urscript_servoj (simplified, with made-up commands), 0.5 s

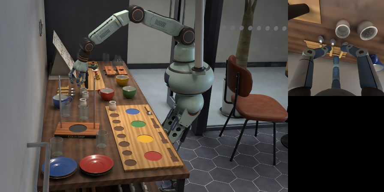R joints -17 57 65 -14 39 -51, 674 176 88, 27 -4 -96, 22 97 2, 29, tips 0 -22 147, 19 11 147, -19 11 147. Torso joints 304. Base. Camera 444 2246 834, -9 -92 -37, -100 7 5
servoj([-0.2927, 0.9997, 1.1279, -0.2375, 0.6773, -0.8883])
rq_move(204)
set_thumb([0.000, -0.022, 0.147])
set_index([0.019, 0.011, 0.147])
set_middle([-0.019, 0.011, 0.147])
set_torso([0.304])
set_base([0.000, 0.000, 0.0000])

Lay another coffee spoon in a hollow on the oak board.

servoj([-0.1724, 1.2852, 0.6106, -0.0728, 0.7942, -1.4266])
rq_move(203)
set_index([0.020, 0.011, 0.147])
